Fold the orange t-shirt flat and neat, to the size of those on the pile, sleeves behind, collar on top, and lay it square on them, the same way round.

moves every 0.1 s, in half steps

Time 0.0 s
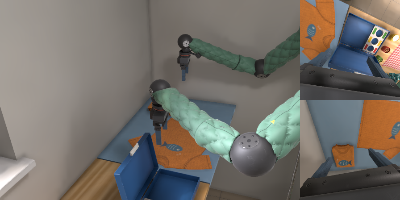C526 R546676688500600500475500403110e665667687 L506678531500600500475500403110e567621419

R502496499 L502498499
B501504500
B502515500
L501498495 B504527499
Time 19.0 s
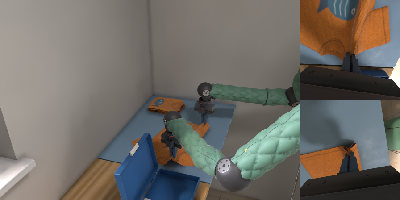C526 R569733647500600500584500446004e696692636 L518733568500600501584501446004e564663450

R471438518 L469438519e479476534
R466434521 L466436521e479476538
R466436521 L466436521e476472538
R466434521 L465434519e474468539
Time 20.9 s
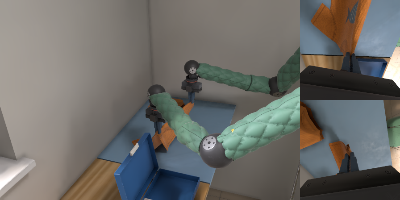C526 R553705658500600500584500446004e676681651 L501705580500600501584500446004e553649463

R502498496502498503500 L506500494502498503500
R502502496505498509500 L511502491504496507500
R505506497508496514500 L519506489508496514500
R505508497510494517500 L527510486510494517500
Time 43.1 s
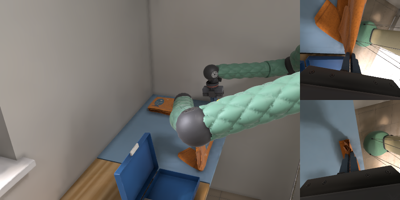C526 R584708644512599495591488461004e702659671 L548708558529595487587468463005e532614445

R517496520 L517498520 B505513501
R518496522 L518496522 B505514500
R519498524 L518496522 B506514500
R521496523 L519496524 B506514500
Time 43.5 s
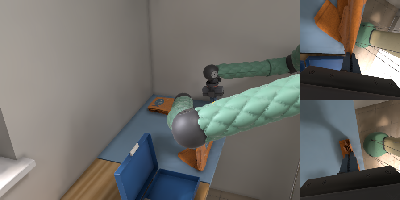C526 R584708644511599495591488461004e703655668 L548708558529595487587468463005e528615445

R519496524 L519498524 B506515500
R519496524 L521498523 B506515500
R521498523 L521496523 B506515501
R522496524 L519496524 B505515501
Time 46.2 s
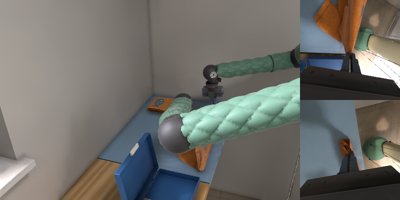C526 R584708644511599495591488462004e703642656 L547708558529595488587468463005e518619444

hold
R503494498499500498500 L504496495499500498500
R507494496499502498500 L506494494498500497500
R509494495498502497500 L510492494499500494500
R511492496498500492500 L515490493497500490500
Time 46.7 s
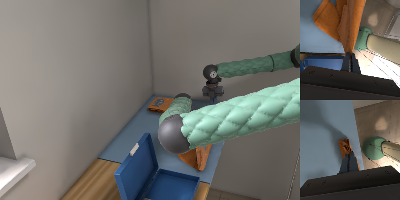C526 R585708643513599494591486461004e703642656 L548707557531594487586466463005e518619443

R513492494498500492500 L515490491496500489500
R515492493498500492500 L515492491496500489500
R515492493498500492500 L515492491496500489500
R511492496498500492500 L514490492496500489500
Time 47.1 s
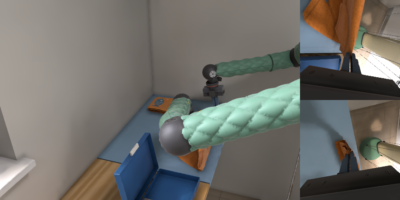C526 R587707642519598492590479461004e703641657 L552706556539590483583457464005e519621443

R510494497497500495500 L510492494498500492500
R507496496498500497500 L507496496498500497500
R505496497 L505496497
hold
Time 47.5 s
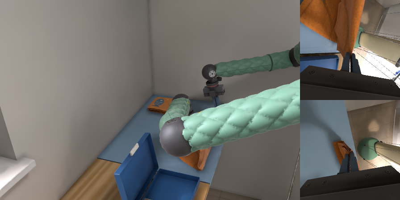C526 R588707642522597490589476462004e702641657 L553705555543588481581453465005e519621444

R503496498 L502496496
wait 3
L501498497
L502500499
hold
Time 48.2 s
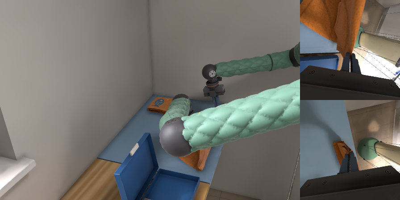C526 R588707642522597491589476462004e702641657 L553706555543588481581453465005e519622444

R503496498
hold
hold
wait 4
R500500500 L501500497
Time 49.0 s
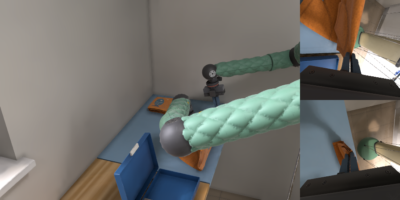C526 R588707642522597491589476462004e702641657 L553706555543588481581453465005e519622444

R498502501 L497504499
R496506500499500498500 L495510499
R494510501 L491516501
R491512501 L489518502
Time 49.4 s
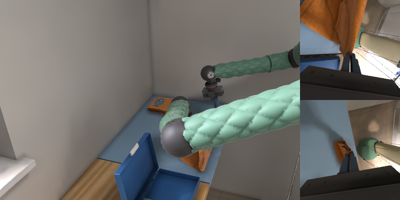C526 R587709643523597490589475462004e701642657 L551709556543588481581453465005e520623444

R489512502501500497500 L489516504
R486512504 L484516505
R483512506499500498500 L478516506499500498500
R479514508498500497500 L475514508
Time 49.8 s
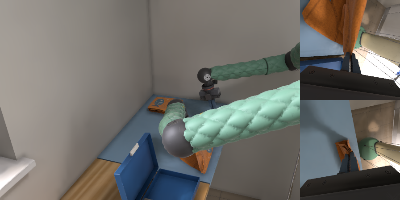C526 R583713645525596489589473462004e696645656 L547713558544588481581452466005e521625447

R476514510500500496500 L473514509
R473516509500500496500 L471516510502500499500
R471516510498500497500 L469516511
R473516509498500497500e449514496 L471516510500500500500
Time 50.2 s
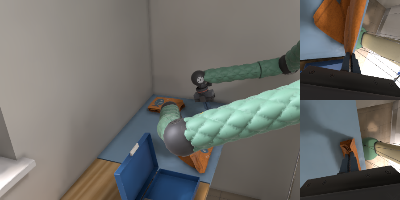C526 R577717647528595488587469463004e689650654 L540717561545588481580452465005e522626450

R475516508500500496500e446500504 L473518509498502501500
R474518511500500496500e446506500 L473520509
R474518511498500497500 L474518511497500502500
R473520509498500497500 L473520509497500502500
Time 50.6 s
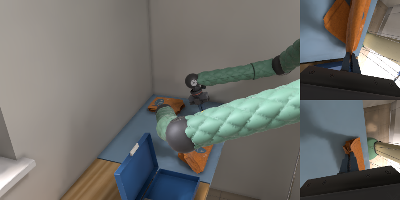C526 R571722650531594486586466463004e680651654 L534722563544587479580451466005e524628456

R475518508500500496500 L473520509497502502500
R475520508500500496500 L475522508497502502500
R476522510498500497500 L474522507498502504500
R476522510498500497500 L475522506496502505500
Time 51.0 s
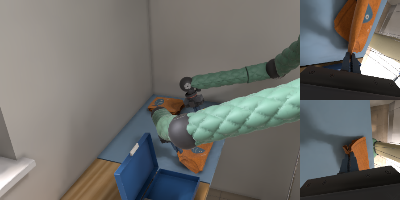C526 R564728653535592485585462464004e672654651 L527728566542587476581452466005e527629463

R476520507500500496500 L478520506496500505500
R488512503 L488512503498500504500
L497502499
R503496498500500500500
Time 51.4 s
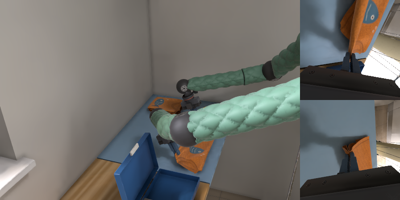C526 R562730654537592484584460464004e667656650 L525731567541588474582453467005e528630467

hold
hold
hold
hold
hold
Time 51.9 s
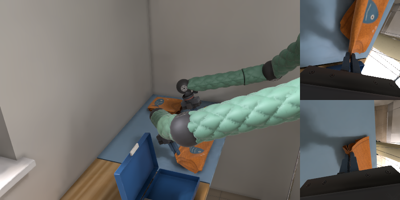C526 R562731654537592484584460464004e666656650 L525731567540588475582453467005e528630467

hold
R503498498499500498500 L501500497498500501500
R505502497498500497500 L501502497
R504508495499500494500e471504494 L501506497498502501500
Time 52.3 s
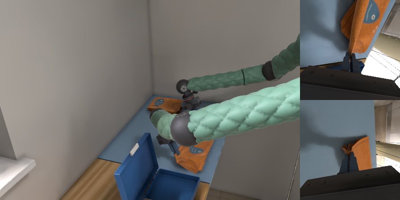C526 R562731654538591483584459464004e666657649 L525731567540588474582453467005e529630468

R505512497498500492500e467498496 L501510497
R505510497498500492500e467496499 L502512499498500501500
R503510498499500494500e468496498 L501510497
R500510500498500497500 L497510499498500504500
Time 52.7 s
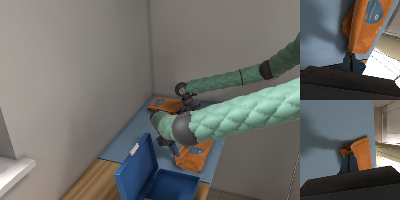C526 R563735653543588482581453465004e662655650 L524734567540588473582453467005e530631470

R494506501498500497500 L493508500498502504500
R489506502 L491506501497502502500
R484504505501500497500 L485506502495502503500
R483504506501500497500 L484506505496502505500
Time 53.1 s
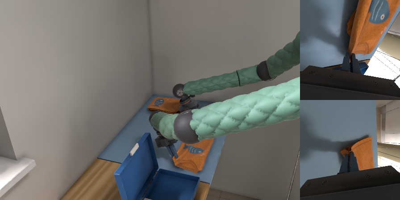C526 R560737655545587481580451465004e658656649 L522737568537588469583454468005e532632474

R483504503499500498500 L486506504
R488504503499500498500 L487506501498500504500
R489504504 L489506502
R490506503499500498500 L492506502499502503500
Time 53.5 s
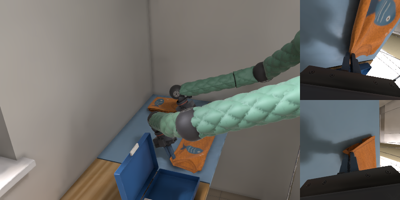C526 R557739656546586480579450466004e653657647 L519739569535588468583455468005e534632478

R489506502 L491506501499502503500
R489504502 L491506501499500503500
R490504503502500499500 L494504501
R494504501 L496502500501500502500
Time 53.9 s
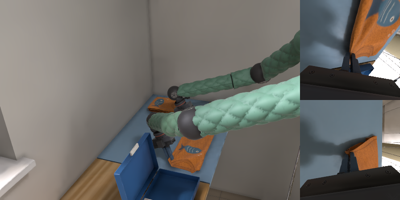C526 R554741657547586480579449466004e649658646 L516741570534588467584456468005e536633481

R494504501 L496502500
R494502501 L495504499
R494502501 L497502499
R496502500 L499500498
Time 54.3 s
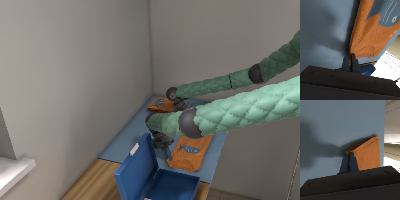C526 R552742658547586480579449466004e647658645 L515742571533588467584456468005e537633483

L501500497
hold
R502496499
L501496497
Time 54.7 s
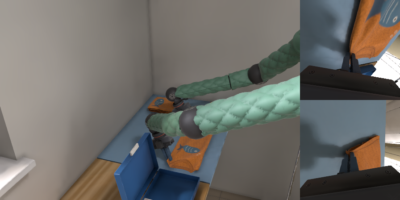C526 R552743658547586480579449466004e646658645 L515743571533588468584456468005e538633483

hold
hold
hold
R501494497501500502516 L501494497501500502515
R499492498502500503522 L499492498501500502521
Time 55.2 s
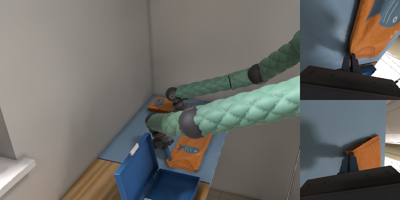C526 R551742658547586480579449466006e646658645 L514742571533589468584457468005e537633483

R496492500501500506500 L497490499500500504500
R494492501502500508516 L496490500501500506528
R492494502504500511500 L493492500504502507500
R491496501507500515503 L491494501506502510531
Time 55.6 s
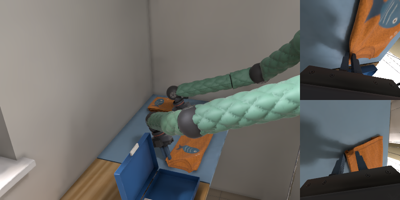C526 R550742659540590483583456465036e648658646 L513741572529591469586462466019e536632482

R491496501509500518500 L489496502506500513500
R489496502509500518500 L489496502506502513500
R487496506506500517500 L489498504507502515500
R485498507505500516500 L487500506506502513500
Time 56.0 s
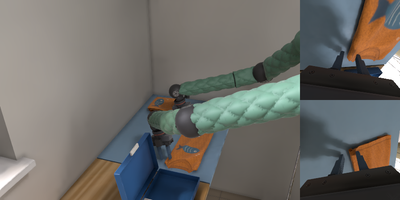C526 R547742660528595488587469463036e653657647 L510742573519595473589472464036e534630480

R484500505507500515500 L484500505506500513500
R483500503507500515500 L484498505506500513500
R486500504507500515500 L485498502506502513500
R492496502506500513500 L489496502506502513500
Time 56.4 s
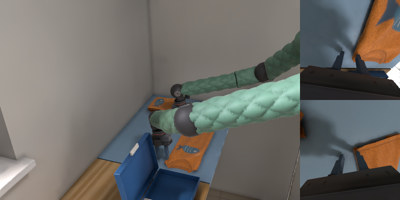C526 R543743662518598492590480461036e656657647 L506742575509597477591482462036e533628479

R497484499506502513500 L494484501507502512500
R503470498506504513504 L499470503506504510504
R507452496506508510500 L503456505507508508500
R506442494505510509503 L506446510509510507506
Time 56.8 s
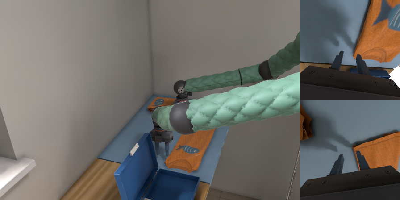C526 R543735661509599496590490457042e662655650 L506735576502598482590491458042e529623475

R506444494505510509500 L503448510508512505500
R508454493505512509500 L506456510505512501500
R513468490502516508500 L508468514503514498500
R516480488500516504500 L510480513502514496500
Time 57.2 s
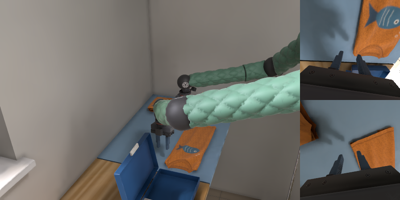C526 R545727660503600498585496448042e669652653 L507728579500599486585493448042e525618473

R512488488501510502500 L507488508503510498500
L503494501502504499500
R502496496
hold
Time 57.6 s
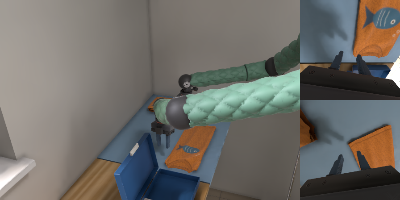C526 R546727659503600499584497445042e670652653 L507727580500599487584493446042e525617473

hold
R509494492501504502500 L505496501500504500500
R517494485501508502500 L508494505502508499500
R529492478501514502500 L513490511503516498500
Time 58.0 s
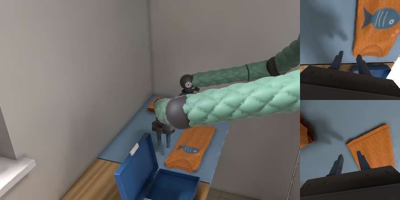C526 R548726657502600499581498442042e673652653 L508727581500599487581492442042e525617474

R540490469502522503503 L516488516502522496503
R549488461502528503500 L522488522504528495500
R552488455502532503504 L525488527506530494500
R554488451500536504500 L525488529506534494500
